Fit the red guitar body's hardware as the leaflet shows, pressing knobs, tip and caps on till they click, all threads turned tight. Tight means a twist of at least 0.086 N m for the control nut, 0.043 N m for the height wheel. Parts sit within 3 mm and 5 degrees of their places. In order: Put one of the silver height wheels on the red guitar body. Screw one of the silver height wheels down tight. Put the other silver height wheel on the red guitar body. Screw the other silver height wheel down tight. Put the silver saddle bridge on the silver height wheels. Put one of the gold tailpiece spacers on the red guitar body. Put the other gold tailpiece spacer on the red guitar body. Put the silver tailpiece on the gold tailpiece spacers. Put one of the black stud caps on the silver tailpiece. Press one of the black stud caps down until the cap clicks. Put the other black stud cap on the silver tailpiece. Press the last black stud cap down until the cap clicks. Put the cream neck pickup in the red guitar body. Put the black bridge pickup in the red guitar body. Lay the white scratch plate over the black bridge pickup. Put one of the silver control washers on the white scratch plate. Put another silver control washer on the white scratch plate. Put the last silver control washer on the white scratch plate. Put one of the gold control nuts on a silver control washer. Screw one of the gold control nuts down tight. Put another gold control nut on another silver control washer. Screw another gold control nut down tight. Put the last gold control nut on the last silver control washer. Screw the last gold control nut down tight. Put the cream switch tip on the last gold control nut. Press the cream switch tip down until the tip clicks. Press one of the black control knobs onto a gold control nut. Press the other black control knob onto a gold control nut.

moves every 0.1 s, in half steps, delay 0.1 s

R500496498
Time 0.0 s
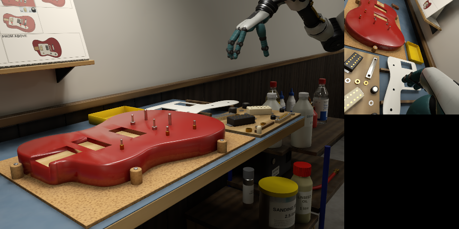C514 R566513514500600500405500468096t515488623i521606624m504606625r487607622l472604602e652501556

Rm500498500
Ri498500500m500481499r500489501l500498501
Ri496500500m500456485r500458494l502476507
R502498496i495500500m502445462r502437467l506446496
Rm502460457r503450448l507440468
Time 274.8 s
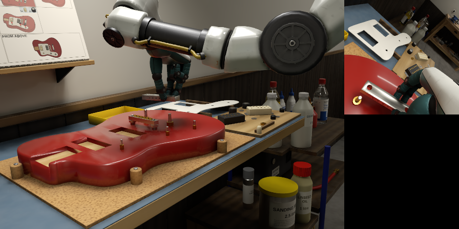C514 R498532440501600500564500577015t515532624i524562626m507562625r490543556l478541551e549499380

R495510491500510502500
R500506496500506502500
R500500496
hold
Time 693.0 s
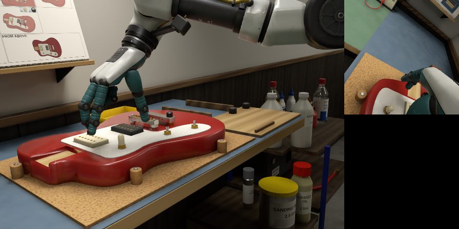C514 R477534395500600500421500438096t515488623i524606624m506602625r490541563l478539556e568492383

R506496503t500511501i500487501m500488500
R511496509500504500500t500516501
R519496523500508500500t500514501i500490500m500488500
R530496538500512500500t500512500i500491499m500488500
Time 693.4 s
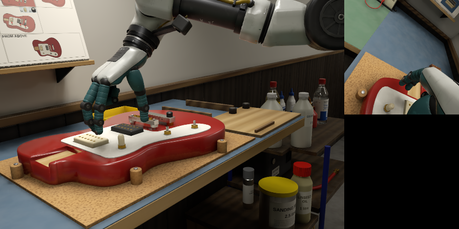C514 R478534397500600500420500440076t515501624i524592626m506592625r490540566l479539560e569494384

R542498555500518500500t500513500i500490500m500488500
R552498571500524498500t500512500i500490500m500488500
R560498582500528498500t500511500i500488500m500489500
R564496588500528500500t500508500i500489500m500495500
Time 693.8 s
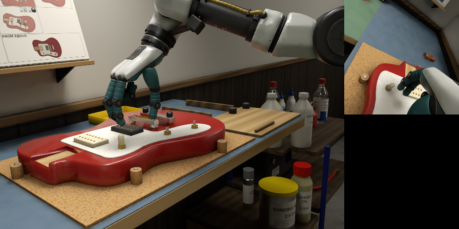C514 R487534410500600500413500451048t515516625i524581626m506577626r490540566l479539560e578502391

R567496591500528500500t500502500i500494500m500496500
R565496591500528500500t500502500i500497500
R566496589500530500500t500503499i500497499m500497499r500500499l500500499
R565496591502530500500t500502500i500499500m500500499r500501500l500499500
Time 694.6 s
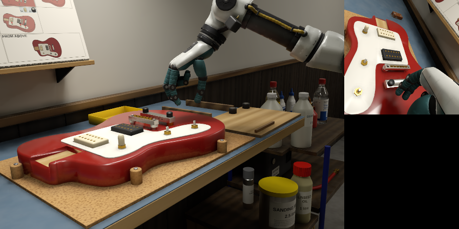C514 R514534448500600500400500491034t515522625i524571626m506572625r490541566l479539560e605510415

R565496591500528500500
R565494591502530500500
R565496591502530500500
R564498588500530500500
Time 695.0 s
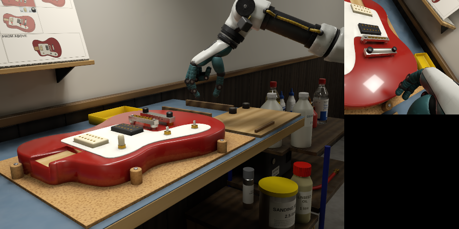C514 R528534467500600500401500512034t515522625i524571626m506572625r490541566l479539560e620506427

R566500589500530500500
R566500589500528500500
R564502586502528500500
R560502584502528500500
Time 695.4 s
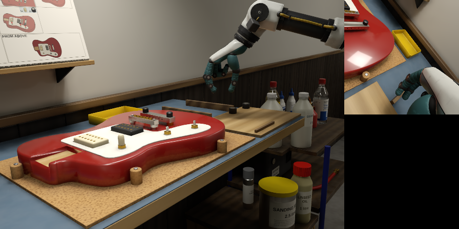C514 R541534486500600500405500532034t515522625i524571626m506572625r490541566l479539560e632499436

R555506577500526500500
R552508571500524500500
R547510564500520500500
R543510558502520498500
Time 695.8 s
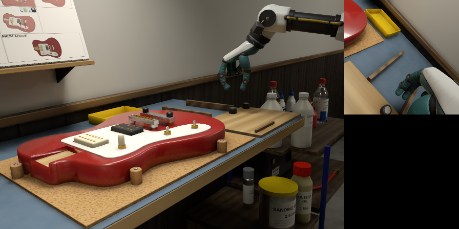C514 R553537502500600500413500549034t515522625i524571626m506572625r490541566l479539560e636493440

R536514549502518498500
R533516542502516500500
R528516536500514500500
R523518529500512500500
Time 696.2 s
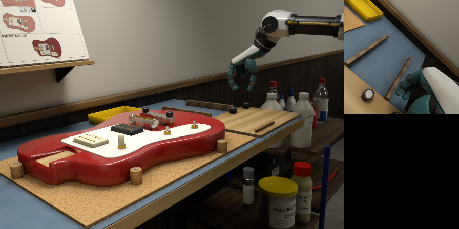C514 R560540512500600500419500559034t515522625i524571626m506572625r490541566l479539560e636492440

R517522522502510500500
R512524514502508500500
R507522507502508500500
R504520500500506500500
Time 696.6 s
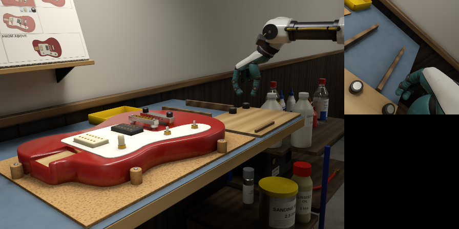C514 R564546517500600500423500564034t515522625i524571626m506572625r490541566l479539560e634494439

R502512498500504500500
hold
hold
hold
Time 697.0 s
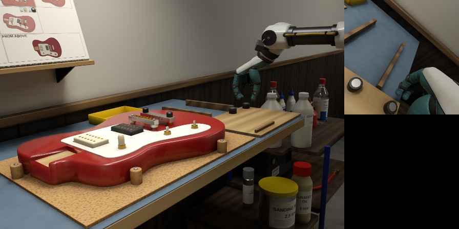C514 R564548517500600500425500566034t515522625i524571626m506572625r490541566l479539560e633494439

hold
R500498496
R501502494
R501504494
R501504494
R501504494
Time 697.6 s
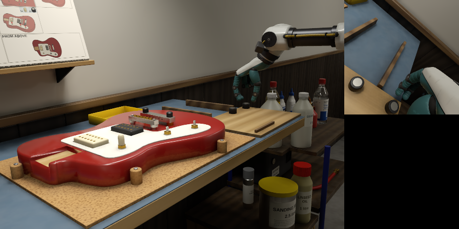C514 R564549517500600500425500566034t515522625i524571626m506572625r490541566l479539560e633495439

R500506496
R502506496
R502506496
R502506496
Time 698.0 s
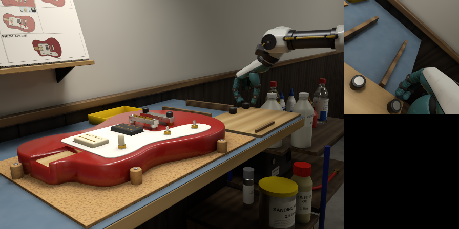C514 R564552517500600500425500566034t515522625i524571626m506572625r490541566l479539560e632496438

R500506498
R500504498
R500504496
hold
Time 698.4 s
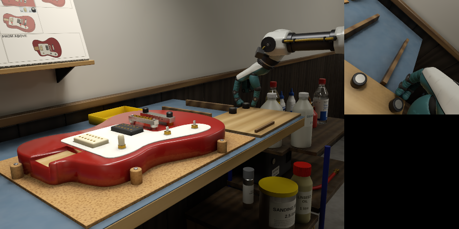C514 R564553517500600500425500566034t515522625i524571626m506572625r490541566l479539560e631496437

R500498496
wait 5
R500494496
hold
hold
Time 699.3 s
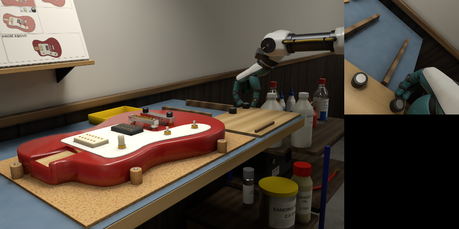C514 R564554517500600500425500566034t515522625i524571626m506572625r490541566l479539560e631496437

R500496496
hold
Rt500503500i500496500m500498500
Rt500506500i500494500m500495500
Ri500494500m500495500
Rt500505500i500494500m500495500
Rt500505500i500494500m500495500
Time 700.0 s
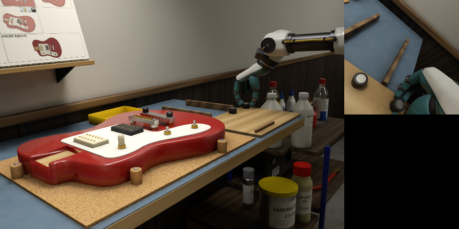C514 R564554517500600500425500566023t515528625i524565626m506567625r490541566l479539560e631496437

Rt500505500i500493500m500495500
Rt500500499i500499499m500495500
Rt501509498i499495498m500497499r500500499l500501499
Rt502519494i498491497m500494497r500500497l500500498
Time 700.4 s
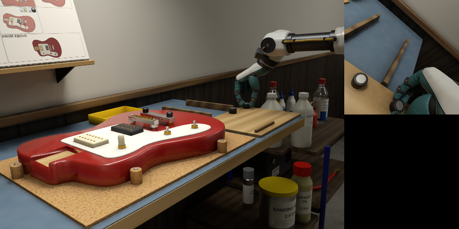C514 R564554517500600500425500566020t515528625i524562626m506563626r490541566l479539560e631496437

Rt502524492i498489497m500492496l501500497
Rt502519494i498490497m500493497r500500497l501500497
Ri498489496m499492496r500500497
Rl501500497
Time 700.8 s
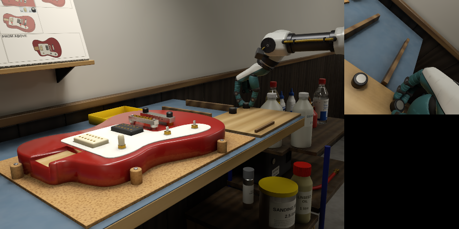C514 R564554517500600500425500566017t515531624i524562626m507564625r491541562l479539557e631496437

Rr499500497
hold
Rt502519494r500501497l500500498
R500494496
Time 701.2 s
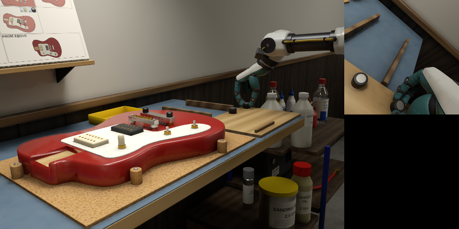C514 R564554517500600500425500566017t515530624i524561626m506563625r490540559l479539554e631496437

R500486496t502520493r500501498l500501498
R502474496t502521493m500491497r499501498
R502460496i498489496l500501499
R500448496i498488496m500491496r500501499l500501499
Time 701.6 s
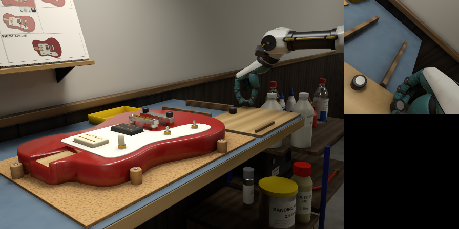C514 R564550516500600500425500566017t515531624i524562626m506563625r490542557l479540552e633495438

R499446494t503522493m500490496r500501499
R497450490t503522492l500501500
R496454485t503523492i497488496l500501500
R492456481i497487496
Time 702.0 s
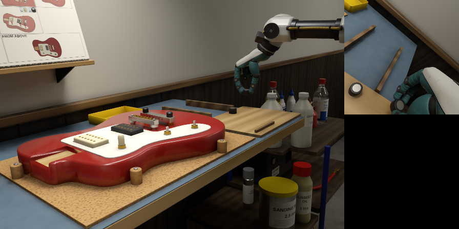C514 R563540515500600500425500566017t515531624i524561626m506563625r490543556l478541551e637492441

R489460474t503524491m500489495
R488464470i498486495
R484466466
R483470462
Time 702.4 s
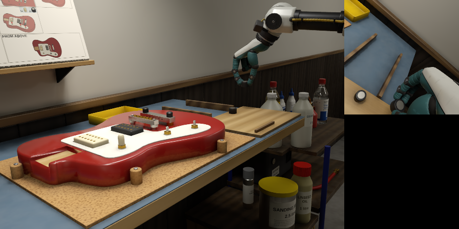C514 R560533510500600500425500566016t515531624i525561626m506563625r490543556l478542551e641490442

R479472457t504524491
R476474453
R472478448
R471482444
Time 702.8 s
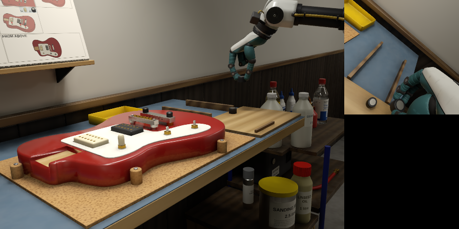C514 R555528501500600500425500566016t515531624i525561626m506563625r490543556l478542551e641491441

R469484438
R468486436
R464490429
R461492425
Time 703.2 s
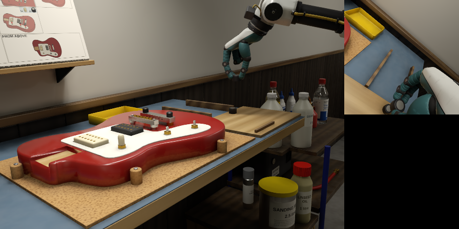C514 R548526488500600500425500566016t515531624i525561626m506563625r490543556l478542551e637498436

R456496416
R451498407
R449498403
R450496401
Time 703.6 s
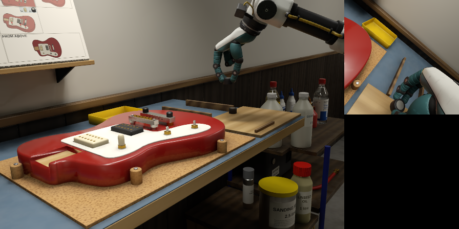C514 R538526470500600500425500566016t515531624i525561626m506563625r490543556l478542551e625510424

R450498401
R450498401
R448498401
R448500401
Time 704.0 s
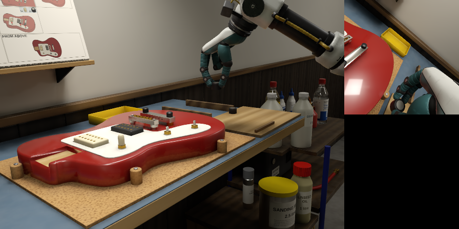C514 R527526450500600500425500566016t515531624i525561626m506563625r490543556l478542551e608518404

R451504403
R455506410
R461510421
R469510438
